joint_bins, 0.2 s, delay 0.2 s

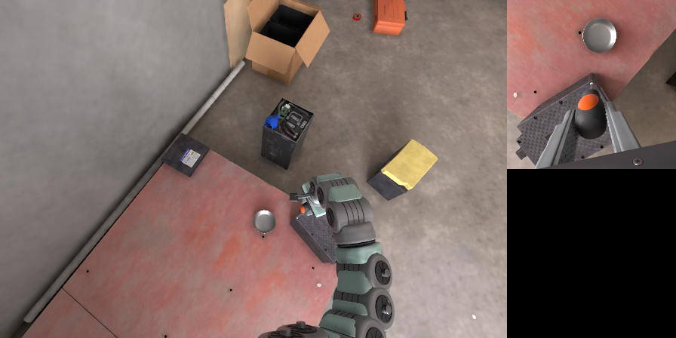R joints 27 0 30 26 61 -33 -101, 367 -291 397, 0 1 -100, 100 -9 0, 34. Torso joints 106. Base. Head -26 69. Camera 271 -24 1299, 33 -16 -93, -43 -90 0

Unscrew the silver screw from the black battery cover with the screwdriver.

126 128 128 128 128 128 71 57 128 128 128 128 128 128
